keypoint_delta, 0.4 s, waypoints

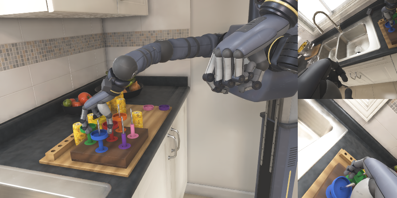R -180 315 693, 0 100 0, -97 0 23, 57, tips 15 9 125, 24 81 126, 6 80 126, -10 41 56, -22 41 51. L 144 130 401, 0 100 0, 100 0 9, 6, tips 17 -32 106, 18 -63 108, 7 -43 74, -10 -40 66, -22 -39 60. Base. Camera 437, -2 31 95, 100 6 0

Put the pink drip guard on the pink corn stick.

R514450540505499497494499504t500499500i500505500m500505500r500499507l500498505 L500500500496500499505500500t500500500i500500500m500500500r500500500l500500499 B500500500
